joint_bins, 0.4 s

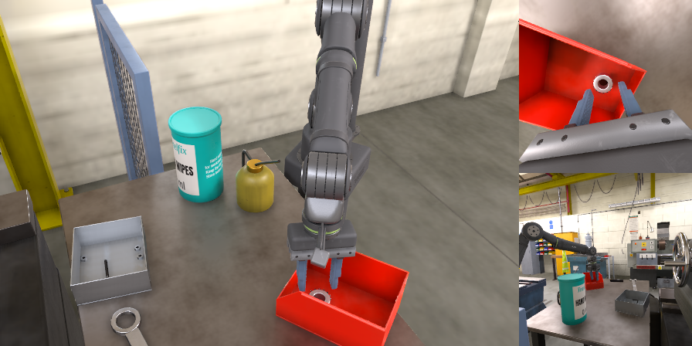R joints -21 38 67 2 68 164, 616 232 70, 10 7 -99, 59 -81 1, 48. Camera 1150 418 736, -69 -40 -60, -50 86 0

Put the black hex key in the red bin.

147 98 156 136 81 99 69
